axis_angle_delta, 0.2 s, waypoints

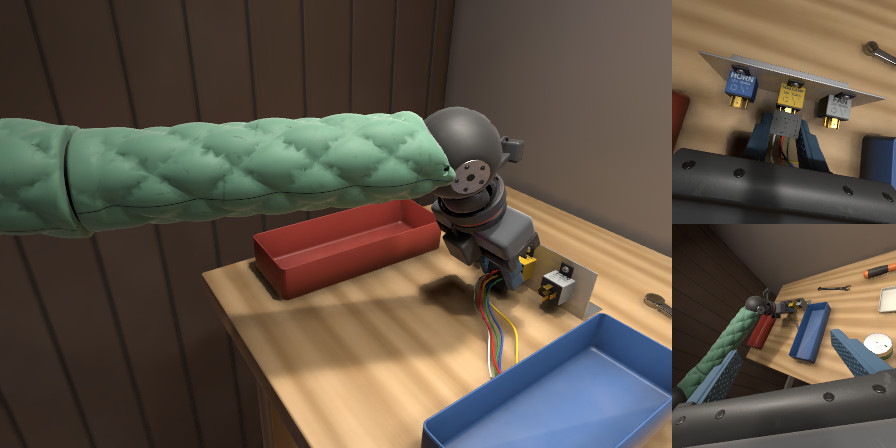R 688 -132 326, 62 68 -39, 53 -73 -43, 110. L 990 250 36, 52 0 -85, 1 -100 0, 29. Camera 554 -68 373, 46 75 -48, 85 -52 0

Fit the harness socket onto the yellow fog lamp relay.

right position: 0.1 0.0 -0.1; rotation: -0.75 -0.66 -0.07 0.1
left position: 0.0 0.0 0.0; rotation: -0.20 -0.98 -0.02 0.4; gripper: 4.4
